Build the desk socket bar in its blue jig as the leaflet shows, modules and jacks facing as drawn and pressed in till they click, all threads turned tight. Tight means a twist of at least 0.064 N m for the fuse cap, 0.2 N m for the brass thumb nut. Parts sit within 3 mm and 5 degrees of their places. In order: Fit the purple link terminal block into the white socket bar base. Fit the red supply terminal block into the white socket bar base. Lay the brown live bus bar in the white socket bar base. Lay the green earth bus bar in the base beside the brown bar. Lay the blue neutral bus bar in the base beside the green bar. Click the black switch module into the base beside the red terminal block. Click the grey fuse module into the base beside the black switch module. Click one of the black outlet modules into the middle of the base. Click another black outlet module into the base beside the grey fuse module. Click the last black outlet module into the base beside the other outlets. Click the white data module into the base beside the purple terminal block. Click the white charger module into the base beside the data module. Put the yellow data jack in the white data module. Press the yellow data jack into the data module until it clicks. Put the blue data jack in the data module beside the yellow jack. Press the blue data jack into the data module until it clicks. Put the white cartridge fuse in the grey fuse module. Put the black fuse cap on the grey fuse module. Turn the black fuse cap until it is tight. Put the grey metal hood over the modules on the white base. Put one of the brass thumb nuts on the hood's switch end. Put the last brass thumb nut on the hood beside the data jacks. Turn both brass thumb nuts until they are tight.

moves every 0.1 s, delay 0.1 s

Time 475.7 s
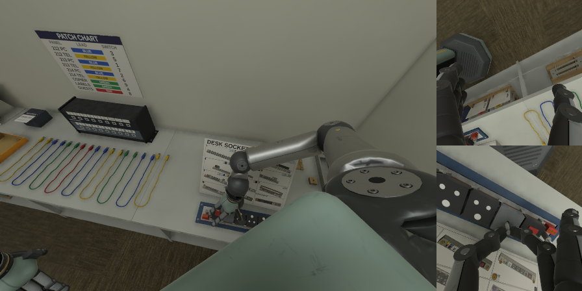C549 R509687314492599493407490464001t500488644i523584643m500507647r477581644e582588332 L369655260500600500429500571126t500576645i523426647m500426647r477426647e356548196 E470550

R500502500
R500501500
R500501500
R500501500
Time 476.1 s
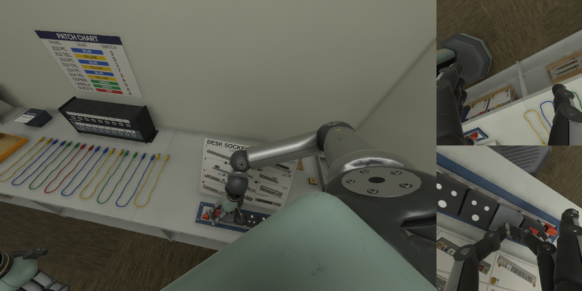C549 R509687314492599491407489464001t500488644i523584643m500507647r477581644e582589332 L369655260500600500429500571126t500576645i523426647m500426647r477426647e356548196 E470550

R501501499
R501502499
hold
hold
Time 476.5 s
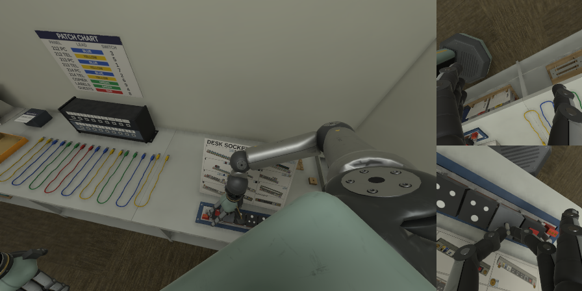C549 R508688314492599491407489464001t500488644i523584643m500507647r477581644e582589332 L369655260500600500429500571126t500576645i523426647m500426647r477426647e356548196 E470550

R501497499
R502494499
hold
hold
